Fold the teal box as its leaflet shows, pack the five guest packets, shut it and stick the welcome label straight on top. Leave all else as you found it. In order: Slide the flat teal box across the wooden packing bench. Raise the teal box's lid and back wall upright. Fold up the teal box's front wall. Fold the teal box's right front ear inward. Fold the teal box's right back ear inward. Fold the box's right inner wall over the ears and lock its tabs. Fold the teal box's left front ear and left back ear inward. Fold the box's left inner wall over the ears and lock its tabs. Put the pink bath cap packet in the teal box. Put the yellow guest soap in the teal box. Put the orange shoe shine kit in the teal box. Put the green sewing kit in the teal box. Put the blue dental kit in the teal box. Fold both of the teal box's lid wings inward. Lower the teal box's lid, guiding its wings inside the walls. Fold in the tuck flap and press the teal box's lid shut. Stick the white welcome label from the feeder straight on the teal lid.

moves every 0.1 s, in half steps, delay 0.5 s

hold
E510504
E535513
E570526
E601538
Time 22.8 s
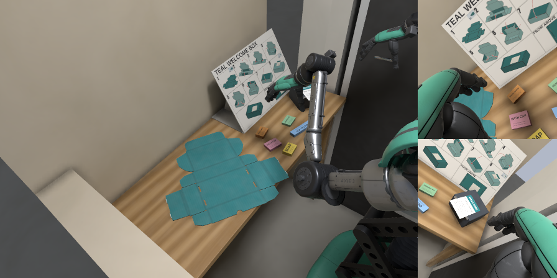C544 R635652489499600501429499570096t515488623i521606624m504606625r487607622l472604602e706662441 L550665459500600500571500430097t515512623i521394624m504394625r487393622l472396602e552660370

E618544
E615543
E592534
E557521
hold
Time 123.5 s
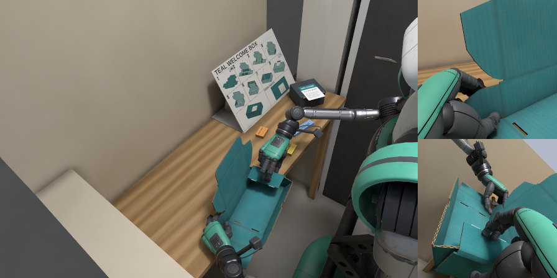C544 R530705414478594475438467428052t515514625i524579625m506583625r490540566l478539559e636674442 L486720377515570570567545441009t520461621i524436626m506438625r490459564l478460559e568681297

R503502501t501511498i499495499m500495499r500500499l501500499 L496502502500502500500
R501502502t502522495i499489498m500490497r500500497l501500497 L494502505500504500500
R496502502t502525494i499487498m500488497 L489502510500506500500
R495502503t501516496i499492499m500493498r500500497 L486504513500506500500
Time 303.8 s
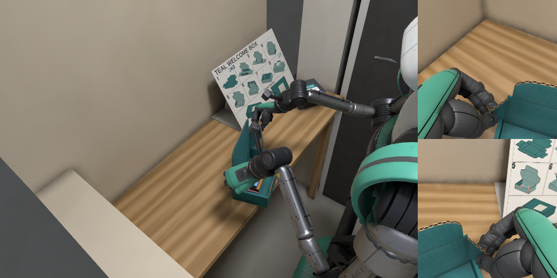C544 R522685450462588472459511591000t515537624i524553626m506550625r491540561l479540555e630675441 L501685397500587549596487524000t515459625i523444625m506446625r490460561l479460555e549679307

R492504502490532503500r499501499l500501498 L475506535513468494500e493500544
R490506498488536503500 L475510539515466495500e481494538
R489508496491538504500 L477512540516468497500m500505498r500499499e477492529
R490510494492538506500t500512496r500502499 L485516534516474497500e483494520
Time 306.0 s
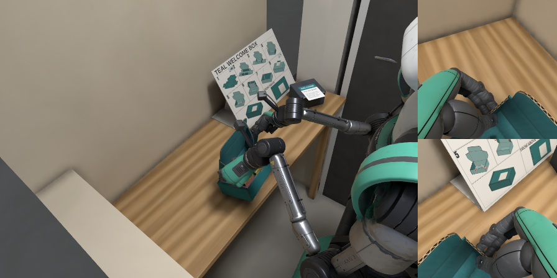C544 R520687447436577494521525595001t516536625i524553626m506551626r490543556l478542551e624679428 L494688406481576562579475556002t515460625i524443625m507444626r490457556l478458551e548679317

R523534478505498511500 L528532489509504509500e517496454
R522536480506498513500 L524536490510502511500e516494456
R519540484509498513500 L520538490511502513500t502488496m499510495e515492459
R518540487507498514500 L518538491511502513500
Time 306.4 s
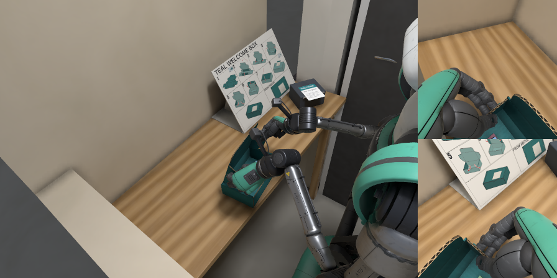C544 R526689442431572498519521596001t515536624i524553626m506552627r490543556l478542551e634681426 L500689402476572566582478554002t515460624i524443625m507444626r490457556l478458551e554680308

R513534489505498511500 L513532496509502509500
Lt504487496
hold
hold
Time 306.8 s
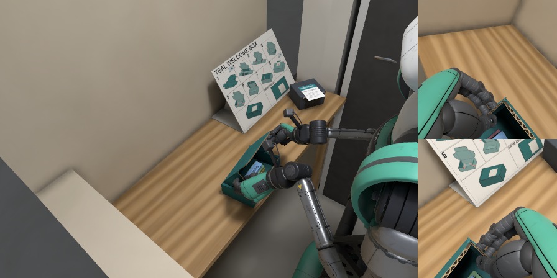C544 R531695439424565502517517597002t515536624i524553626m506552627r490543556l478542551e646680425 L505695399469564570583482552002t513460625i524443625m507444626r490457556l478458551e559679297

Rt500510497i499495498m500494497
Rt500503499i500498499m500498499
Rt500499500i500501500m500501500
Rt500499500
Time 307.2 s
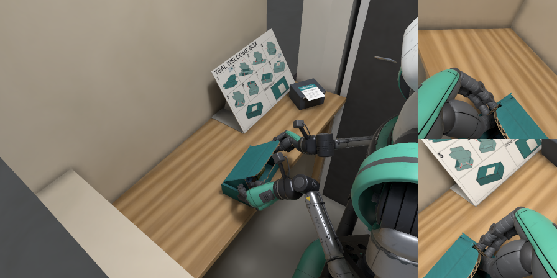C544 R533699438420560505516514598002t515536624i524553626m506552627r490543556l478542551e650679424 L507700398466559573584485552002t514460625i524443625m507444626r490457556l478458551e561679293

Rt500498500i499502500m500502500 L502502504
R500502500500498500500t500498500i499502500m500503500
Rt500494500i500507500m499508500r500499501l500499501
Rt500490500i500513499m500517499r500497503
Rt500493500i500514499m500516498r500498506l500499504
Rt500498500i500506499m501507499r500499504l500499503
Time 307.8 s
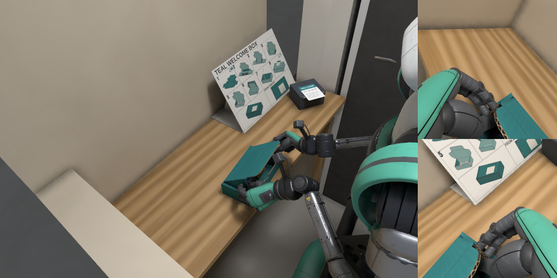C544 R533700438420560504516515598005t515535625i524555626m506553627r490543556l478542551e650679424 L507700398466559573584485552002t514460625i524443625m507444626r490457556l478458551e561679293

Ri500499500m501499500r500500503l501499506
Rr500500502
R502498499l501499504
R519490493r500500502l500500502
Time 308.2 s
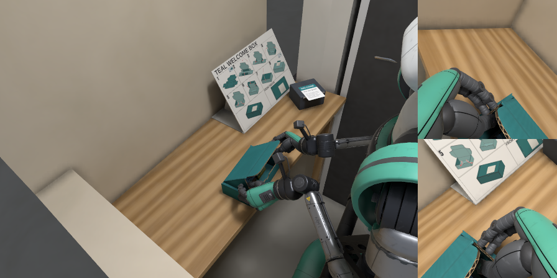C544 R533700437420560503515515598017t515529625i524562626m505561627r490541557l478541551e651679424 L507700398466559573584485551002t515460625i524444625m507444626r490457556l478458551e561679293

R537482489499498498500r500500502
R542476495503488492500r500500502l500500501
R535474507506478486500r500500502
R525474519511472481500e524470562 Lt504487496i499503499
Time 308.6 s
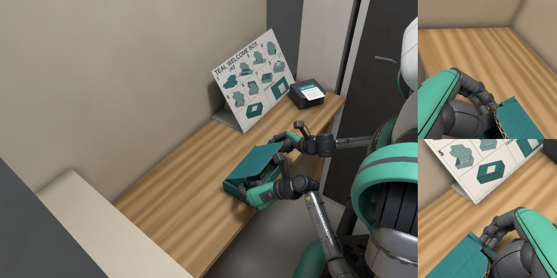C544 R533700437420560503515515598026t515527625i524567625m506568626r490540562l479540557e651679424 L507700398466559574585485551000t515460625i523444625m507445626r490457556l478458551e561679293

R518474522510470479500e515468566
R511474523510470479500e508468565
R505474520509468478500
R497474517511468477500
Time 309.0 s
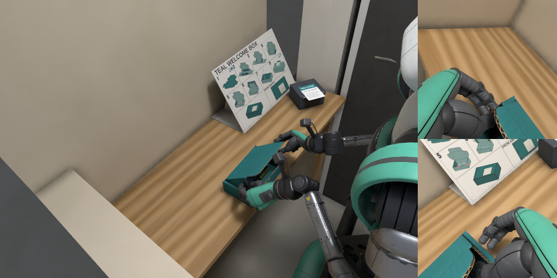C544 R539697436421561501513514598025t515527625i524566625m506567626r490540564l479539559e656677426 L507700398466559574585485551000t515460625i523444625m507445626r490457556l478458551e561679293

R489474514512468479500
R480474514512468479500
R474476511509468478500
R470476511509468478500
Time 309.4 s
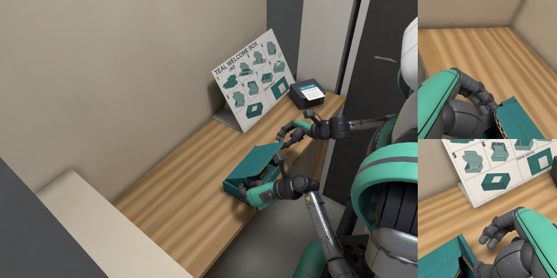C544 R543692439431572491494507600025t515527625i524566625m506567626r490540566l479539560e660671438 L507700398466559574585485551000t515460625i523444625m507445626r490457556l478458551e561679293

R469476509509470478500
R465478506510470479500
R461480502510468479500
R455488495511468477500
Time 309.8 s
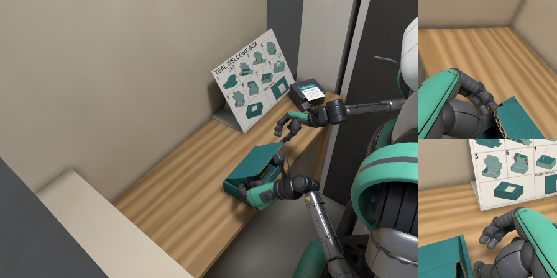C544 R542688442446582484473501596025t515527625i524566625m506567626r490540566l479539560e656667448 L507700398466559574585485551000t516460625i523444625m507445626r490457556l478458551e561679293

R446494486510470475500
R438504477510472475500
R434510470510472475500
R436516465511472477500
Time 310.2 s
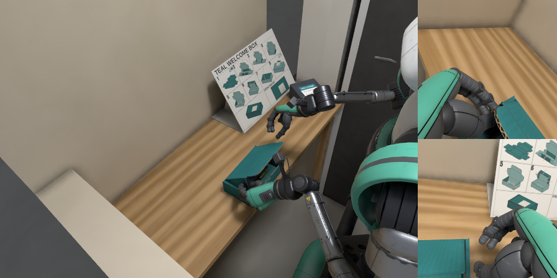C544 R537683444463591480453500588025t515527625i524566625m506567626r490540566l479539560e645665455 L507700398466559574585485551000t516460625i523444625m507445626r490457556l478458551e561679293

R445520465510472479500
R471526468507476488500e462492494
R496528473503480496500
R508520485500488500500
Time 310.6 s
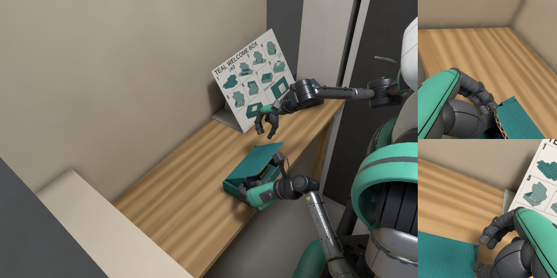C544 R526683441486597482434504575025t515527625i524566625m506567626r490540566l479539560e623664456 L507700398466559574585485551000t516460625i523444625m507445626r490457556l478458551e561679293

hold
Lt502488495i500503499m499510495
hold
hold
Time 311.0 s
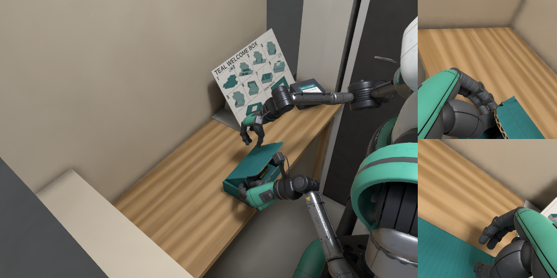C544 R517687434501599487423509563025t515527625i524566625m506567626r490540566l479539560e613663454 L507700398466559574585485551000t516460625i523444625m507445626r490457556l478458551e561679293

Rt500495500i500505500m500504500 Lt501494499i500501500m499505498
Rt500490500i500510500m500510500 Lt500500501i499500500m500500501
Lt500501500i500499500m500499500
Ri500506500 Lt500501500i500498500m500498500
